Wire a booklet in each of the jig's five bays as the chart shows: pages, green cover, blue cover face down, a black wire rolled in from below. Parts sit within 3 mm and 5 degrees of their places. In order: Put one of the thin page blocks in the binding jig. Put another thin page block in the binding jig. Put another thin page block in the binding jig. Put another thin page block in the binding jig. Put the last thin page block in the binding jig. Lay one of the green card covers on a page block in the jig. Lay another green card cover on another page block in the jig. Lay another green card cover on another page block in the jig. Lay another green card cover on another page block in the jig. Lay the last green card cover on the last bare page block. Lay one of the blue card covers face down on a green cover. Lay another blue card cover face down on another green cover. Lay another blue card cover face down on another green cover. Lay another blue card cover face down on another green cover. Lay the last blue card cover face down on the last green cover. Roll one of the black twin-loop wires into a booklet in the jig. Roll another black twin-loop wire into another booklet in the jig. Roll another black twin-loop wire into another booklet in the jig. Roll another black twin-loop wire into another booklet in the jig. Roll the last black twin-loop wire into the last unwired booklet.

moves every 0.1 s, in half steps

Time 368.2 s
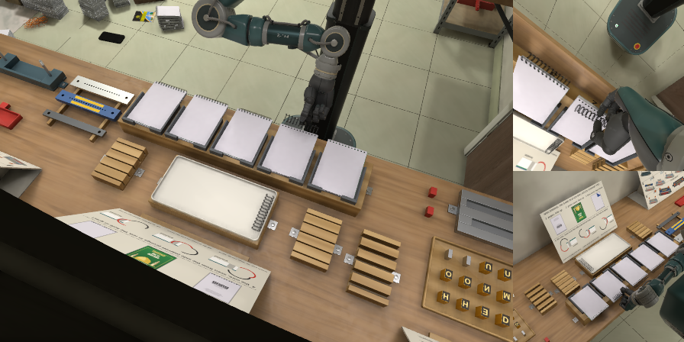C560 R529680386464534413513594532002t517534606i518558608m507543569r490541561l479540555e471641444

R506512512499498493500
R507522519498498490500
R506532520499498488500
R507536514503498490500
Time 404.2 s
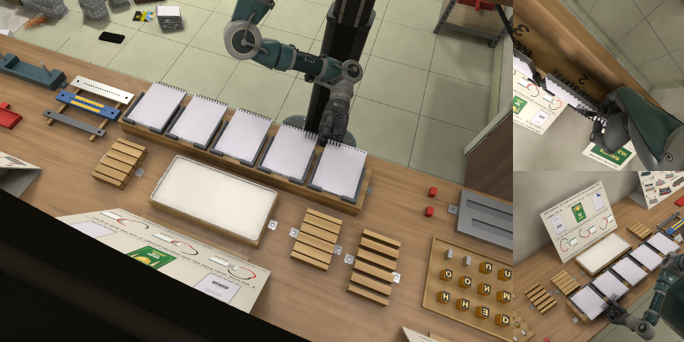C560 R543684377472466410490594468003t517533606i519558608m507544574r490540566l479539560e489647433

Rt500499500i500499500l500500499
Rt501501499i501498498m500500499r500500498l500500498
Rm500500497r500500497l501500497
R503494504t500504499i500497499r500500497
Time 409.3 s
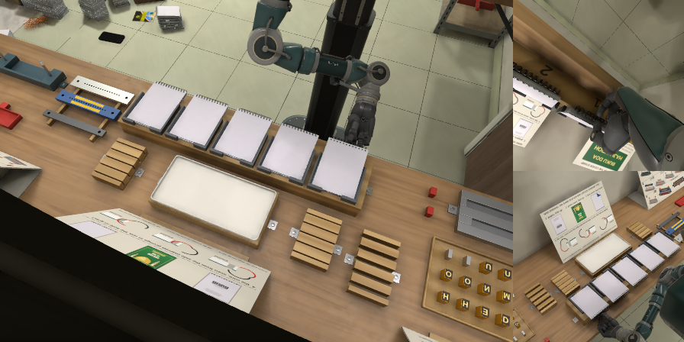C560 R560688374466478409498597477002t517533607i519557608m507544568r490541561l479540555e505654436

hold
R502498501505500498500
R502498501511500496500
R500496500519500493500
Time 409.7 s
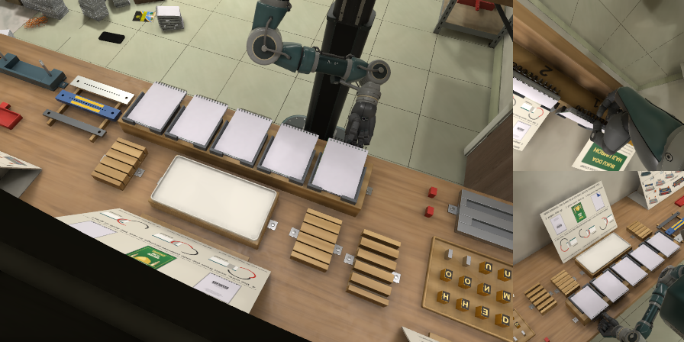C560 R561688374466482408500598481002t517533607i519557608m507544568r490541561l479540555e504654436

R500494500527500491500
R500494500532500489500
R500496500535500488500
R500494500536500489500
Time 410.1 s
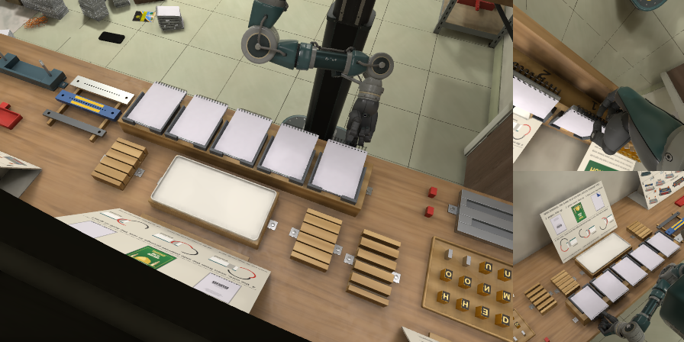C560 R560687374465506406509600503002t517533607i519557608m507544568r490541561l479540555e501653436

R499494497537500487500
R499498497537500487500
R501500498535500488500
R501506498522500491500
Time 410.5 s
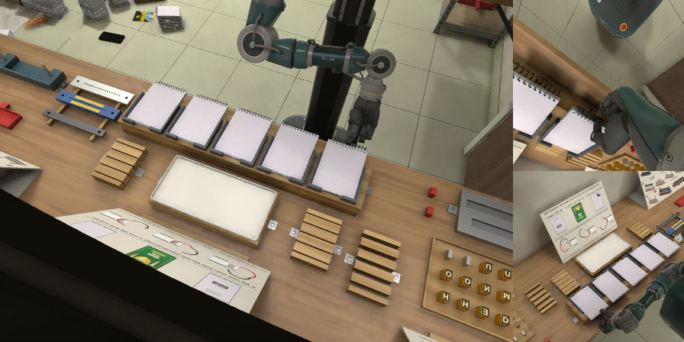C560 R560688374468534412519594530002t517533607i519557608m507544568r490541561l479540555e500652435

R500512500509500495500
R500514500
R502510501
R505504504
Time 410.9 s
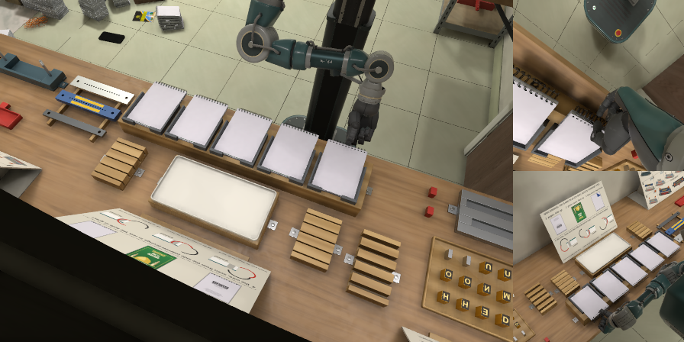C560 R560690374468539413521592533002t517533607i519557608m507544568r490541561l479540555e500652435

R505500509
R506498512
R507498517
R508494515
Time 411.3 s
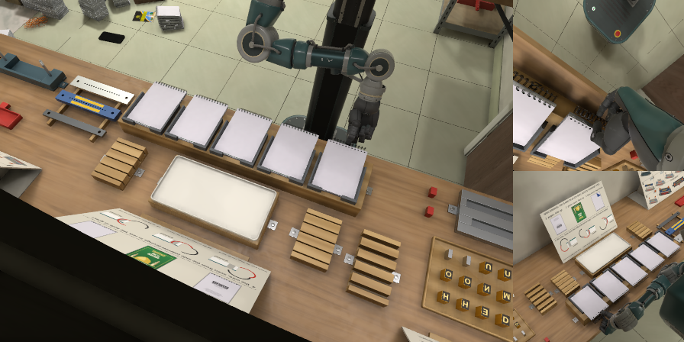C560 R561690376468538413521592533002t517533607i519557608m507544568r490541561l479540555e500653436

R506486512499500502500
R502474501497500505500
R499464493497500507500
R496464485498502508500
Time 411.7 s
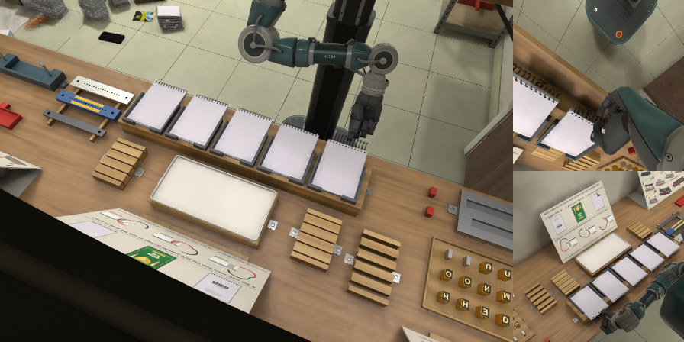C560 R561685377467536413518593532002t517533607i519557608m507544568r490541561l479540555e501652434

R495470482499502511500
R495478487500502509500
R497486492501502507500
hold
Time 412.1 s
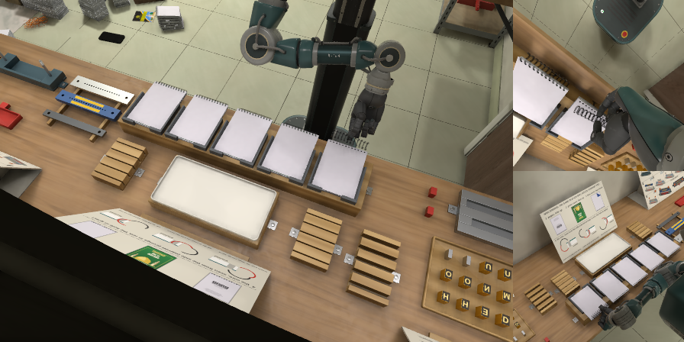C560 R560680374464535413513594532002t517533607i519557608m507544568r490541561l479540555e503651430

hold
R502500501
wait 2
R504506506498500495500
R507514512497500492500
